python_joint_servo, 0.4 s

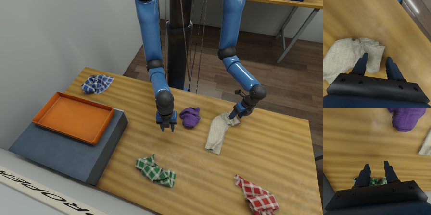R joints -1 16 98 2 -106 15, 553 -203 128, 14 3 -99, 24 97 6, 40. L joints 6 10 87 9 -98 -1, 500 225 26, 1 -16 -99, -7 99 -16, 53. Torso joints 728. Base. Camera 900 -262 885, -54 5 -84, 16 99 -4
right.servo_j([-0.014, 0.283, 1.707, 0.029, -1.849, 0.266])
right.gripper.move(0.040)
left.servo_j([0.106, 0.178, 1.525, 0.158, -1.708, -0.013])
left.gripper.move(0.053)
torso.move(0.728)
base.move(0.000, 0.000, 0.000)

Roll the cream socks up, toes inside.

left.servo_j([0.106, 0.179, 1.506, 0.157, -1.690, -0.016])
